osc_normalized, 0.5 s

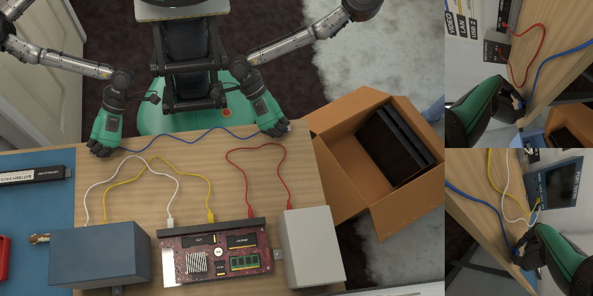R 443 -268 14, 5 -59 -80, 100 1 6, 6, tips 12 31 125, 16 60 126, 6 44 73, -10 40 65, -22 39 59. L 443 232 13, 6 59 -80, -100 1 -7, 7, tips 12 -29 124, 16 -58 125, 6 -44 73, -10 -40 65, -21 -40 58. Base. Camera 883 12 1004, -37 5 -93, 13 99 0

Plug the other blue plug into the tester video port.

[0.016, 0.008, 0.136, 0.000, 0.007, 0.035, 1.00, 0.005, 0.056, -0.036, 0.010, -0.061, -0.040, 0.001, 0.002, -0.025, 0.001, 0.000, -0.024, 0.003, -0.001, -0.014, 0.013, -0.014, 0.136, 0.002, -0.003, -0.035, 1.00, 0.007, -0.051, -0.030, 0.012, 0.051, -0.035, 0.000, -0.002, -0.021, 0.001, 0.002, -0.023, -0.001, 0.000, -0.015, 0.000, 0.000, 0.000]
